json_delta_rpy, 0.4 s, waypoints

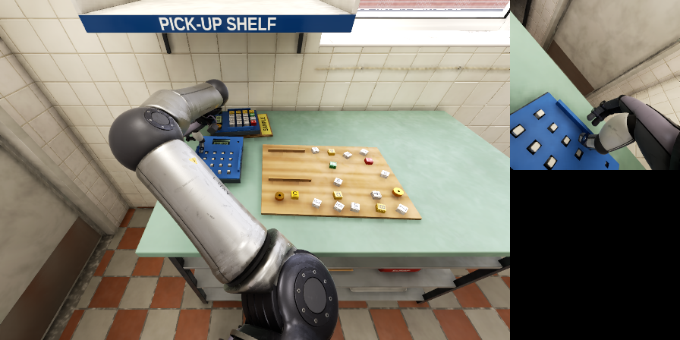R 455 -461 58, -4 -2 -100, 93 38 -5, 22, tips 13 22 104, 19 56 105, 5 57 105, -8 34 55. Base. Head -67 45. Camera 82 -77 462, 28 -65 -70, -92 -39 0

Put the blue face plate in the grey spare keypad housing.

{"arm": {"position": {"x": -0.1, "y": -0.1, "z": -8.7}, "rotation": {"roll": 1.1, "pitch": -2.5, "yaw": -0.4}, "thumb": {"thumb_x": -0.1, "thumb_y": -0.2, "thumb_z": 0.0}, "index": {"index_x": -0.1, "index_y": -0.7, "index_z": -0.1}, "middle": {"middle_x": 0.0, "middle_y": 0.1, "middle_z": 0.0}, "ring": {"ring_x": 0.0, "ring_y": 0.0, "ring_z": -0.2}}}
